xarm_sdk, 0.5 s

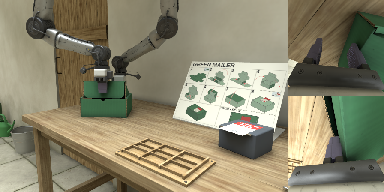R -7 -70 131, 1 0 -100, -99 -15 -1, 0. L -202 -47 85, 0 0 -100, 99 14 0, 60. Base. Camera 938 347 291, -96 -22 -18, -22 97 0
right.set_servo_cartesian([-7.1, -69.8, 130.5, -179.6, 0.0, -81.6])
right.set_gripper_position(0)
left.set_servo_cartesian([-201.5, -47.5, 84.7, 180.0, 0.1, 98.3])
left.set_gripper_position(541)
base.move(0.0, 0.0, 0.0)

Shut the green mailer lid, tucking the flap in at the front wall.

right.set_servo_cartesian([-3.7, -69.0, 112.3, -179.9, 0.0, -81.5])
left.set_servo_cartesian([-201.7, -47.3, 84.5, 180.0, 0.1, 98.3])
left.set_gripper_position(546)
base.move(-0.1, -0.1, 0.0)
